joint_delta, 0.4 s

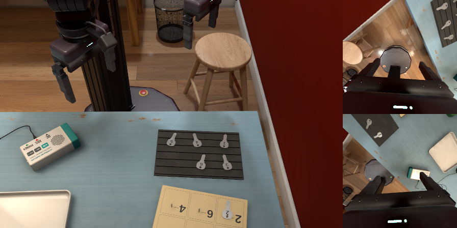R joints -16 121 -16 130 -46 4 132, 310 -377 219, 0 0 -100, 0 -100 0, 110. L joints 7 -3 -44 105 7 -112 37, 374 -39 175, 0 0 -100, 0 -100 0, 110. Torso joints 842. Camera 750 -681 698, -39 52 -76, 80 59 0

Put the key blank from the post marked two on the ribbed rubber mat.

R512506496505498507502500 L503498500505500492501500 T457
